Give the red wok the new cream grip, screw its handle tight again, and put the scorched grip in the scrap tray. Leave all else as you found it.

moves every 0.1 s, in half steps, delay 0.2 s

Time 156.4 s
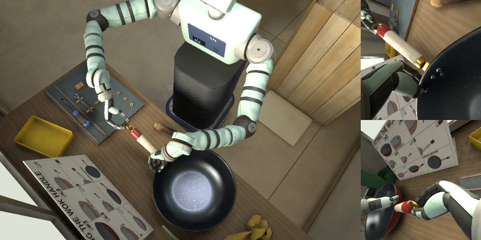C564 R465725358587519455453560435008t513529605i518550606m504550606e429700467 L497743319498584446586474456000t512466603i518457605m503457603e580719358

R504500505575536436500t500506500i500494500m500499500
R506498505578536434500t500505498i500498499m500497498
R506498505579536433500t501511495i500495497m500496497
R506498505579536433500t502516493i499492495m500492496
R505498504578536434500t502516493i499493495
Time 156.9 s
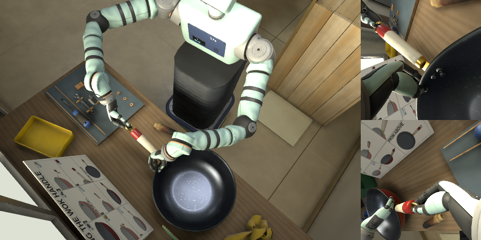C564 R466726358578508438487599497001t512533605i518543606m503549606e431694460 L497743319498584446586474456000t513466603i518457605m503457603e580719358

R505498506579536435500t502515494i499493496m500492496
R505496506578536434500m501493497
R505496504576538435500
R504494505578538434500e520514470
R504494505578538434500
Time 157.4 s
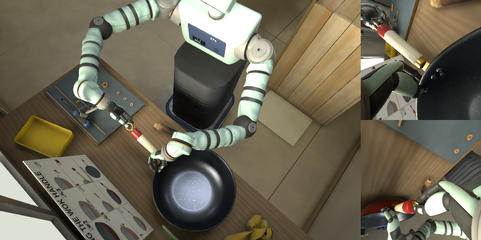C564 R466727358561518423554563557000t512536604i517543604m503547605e436696451 L497743319498584446586474456000t513466603i518457605m503457603e580719358

R505494504576538435500
R505494504575538433500t502511496i500494498m500496498
R504492502577538432500t501504499i500498499m500499499
R504492502570534440500t500499500i500501500m500501500
Rt500499500i500502500m500502500
